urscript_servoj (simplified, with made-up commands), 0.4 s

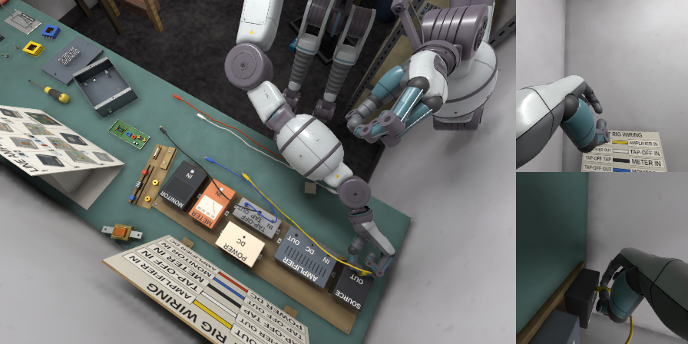R joints 72 2 -82 66 -5 -27 -4, 843 301 881, 90 -1 -44, 2 100 3, 0, tips 23 45 133, 28 71 136, 9 56 78. L joints 50 29 -23 134 10 -64 62, 687 70 1311, 68 -51 -52, -69 -21 -70, 5, tips 24 -40 133, 27 -77 135, 8 -54 93. Torso joints 529. Base. Camera 908 -16 1650, -32 -9 -94, -33 94 3
right: servoj([1.2492, 0.0330, -1.4339, 1.1507, -0.0941, -0.4654, -0.0701])
right: rq_move(255)
right: set_thumb([0.023, 0.045, 0.133])
right: set_index([0.028, 0.071, 0.136])
right: set_middle([0.009, 0.056, 0.078])
left: servoj([0.8731, 0.5041, -0.4043, 2.3344, 0.1761, -1.1186, 1.0791])
left: rq_move(245)
left: set_thumb([0.024, -0.040, 0.133])
left: set_index([0.027, -0.077, 0.135])
left: set_middle([0.008, -0.054, 0.093])
set_torso([0.529])
set_base([0.000, 0.000, 0.0000])

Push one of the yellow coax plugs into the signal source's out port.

right: servoj([1.2398, 0.0278, -1.4291, 1.1334, -0.1079, -0.4535, -0.0671])
right: set_thumb([0.027, 0.059, 0.126])
right: set_index([0.030, 0.057, 0.128])
right: set_middle([0.009, 0.055, 0.079])
left: servoj([0.8763, 0.5043, -0.4032, 2.3332, 0.1778, -1.1181, 1.0788])
left: rq_move(244)
left: set_thumb([0.024, -0.039, 0.134])
left: set_index([0.026, -0.077, 0.135])
left: set_middle([0.009, -0.054, 0.093])
